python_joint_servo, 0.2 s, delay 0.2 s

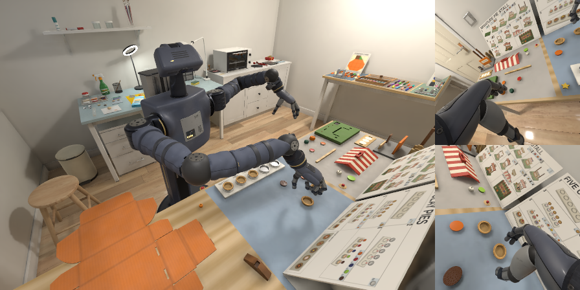R joints 92 6 -91 71 66 -64 50, 641 84 71, -1 0 -100, 93 36 -1, 60, tips 15 9 125, 24 84 125, 6 84 126, -10 40 66, -22 39 60. L joints 95 105 -70 128 83 -80 35, 380 450 169, 0 0 -100, -98 -21 0, 96, tips 15 12 123, 21 -106 124, 4 -106 125, -13 -107 122, -28 -104 102. Torso joints 553. Base. Camera 701 -494 621, -54 62 -57, 76 64 -3
right.servo_j([1.612, 0.103, -1.591, 1.231, 1.147, -1.123, 0.866])
right.gripper.move(0.060)
right.move_thumb(0.015, 0.009, 0.125)
right.move_index(0.024, 0.084, 0.125)
right.move_middle(0.006, 0.084, 0.126)
right.move_ring(-0.010, 0.040, 0.066)
right.move_little(-0.022, 0.039, 0.060)
left.servo_j([1.658, 1.827, -1.229, 2.225, 1.446, -1.391, 0.613])
left.gripper.move(0.096)
left.move_thumb(0.015, 0.012, 0.123)
left.move_index(0.021, -0.106, 0.124)
left.move_middle(0.004, -0.106, 0.125)
left.move_ring(-0.013, -0.107, 0.122)
left.move_little(-0.028, -0.104, 0.102)
torso.move(0.553)
base.move(0.000, 0.000, 0.000)

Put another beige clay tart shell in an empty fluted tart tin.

right.servo_j([1.564, 0.056, -1.609, 1.103, 1.133, -1.050, 0.806])
right.move_index(0.024, 0.085, 0.125)
right.move_middle(0.006, 0.085, 0.126)
right.move_little(-0.021, 0.039, 0.059)
left.servo_j([1.664, 1.826, -1.228, 2.224, 1.448, -1.396, 0.612])
torso.move(0.552)
